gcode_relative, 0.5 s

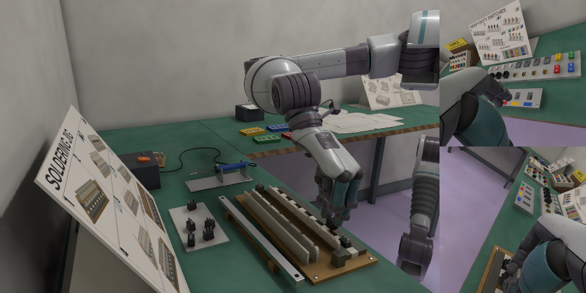R 700 -309 863, 3 3 -100, 67 74 5, 1, tips 21 42 153, 25 71 154, 9 56 79. L 718 -23 1034, 0 0 -100, -100 0 0, 119, tips 22 14 152, 30 -130 154, 6 -130 154. Camera 1232 -227 1174, -80 -50 -32, -52 85 -3

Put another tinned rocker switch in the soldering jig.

T1 G91 G1 X-1.0 Y-3.1 Z-9.7 A7.9 B-5.1 C0.0 S0.0
T2 G91 G1 X0.0 Y0.1 Z0.0
